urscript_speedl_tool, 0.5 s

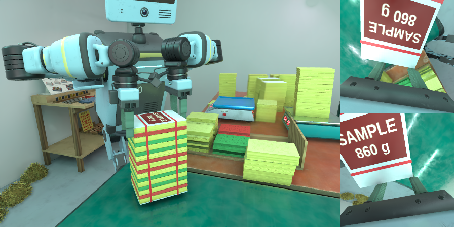R -126 207 574, -3 100 -3, 37 -1 -93, 60. L 25 198 682, 3 100 2, -37 0 93, 60. Base. Camera 464, 0 27 96, 100 2 0

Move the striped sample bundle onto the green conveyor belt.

speedl(in_tool([-0.003, -0.003, 0.042, 0.00, 0.00, 0.00]), a=5) # right
rq_move(115) # right
speedl(in_tool([0.003, 0.001, 0.043, 0.00, 0.00, 0.01]), a=5) # left
rq_move(116) # left
set_base([0.000, 0.000, 0.002])
